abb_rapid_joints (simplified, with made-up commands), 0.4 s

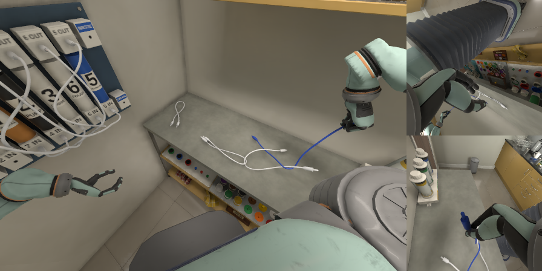R joints 97 127 -97 120 -140 139 -25, 211 -564 1187, 28 -41 -87, -92 14 -36, 0, tips 13 34 105, 14 45 106, 6 38 53. L joints 25 74 -40 114 -73 60 -8, 379 196 1024, 59 -71 -39, 79 42 44, 25, tips 13 -20 105, 18 -58 105, 4 -59 105. Torso joints 364. Base. Head -20 48. Camera 78 -28 1492, 61 -23 -76, -34 -94 1
T_ROB_R: MoveAbsJ [97.3,126.8,-97.0,120.1,-139.7,138.7,-24.6], v10, fine, tool0;
T_ROB_R: g_MoveTo 0.0;
T_ROB_R: Set_thumb [13.2,33.7,105.1];
T_ROB_R: Set_index [13.7,44.9,106.0];
T_ROB_R: Set_middle [5.5,37.8,52.9];
T_ROB_L: MoveAbsJ [24.8,73.8,-40.4,113.6,-73.4,60.2,-8.1], v10, fine, tool0;
T_ROB_L: g_MoveTo 25.2;
T_ROB_L: Set_thumb [12.6,-20.5,104.6];
T_ROB_L: Set_index [17.7,-58.1,104.8];
T_ROB_L: Set_middle [3.6,-58.6,105.1];
Set_torso [364.0];
Set_base [0.0,0.0,0.0];
Set_head [-20.0,47.9];

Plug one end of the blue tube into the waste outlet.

T_ROB_R: MoveAbsJ [92.6,127.4,-90.9,120.7,-137.0,138.0,-24.0], v80, fine, tool0;
T_ROB_R: Set_thumb [15.9,62.3,90.8];
T_ROB_R: Set_index [19.8,15.3,89.7];
T_ROB_R: Set_middle [5.5,37.8,52.4];
T_ROB_L: g_MoveTo 25.4;
T_ROB_L: Set_thumb [12.4,-20.0,103.9];
T_ROB_L: Set_index [17.8,-58.4,104.4];
Set_base [0.1,0.1,0.0];
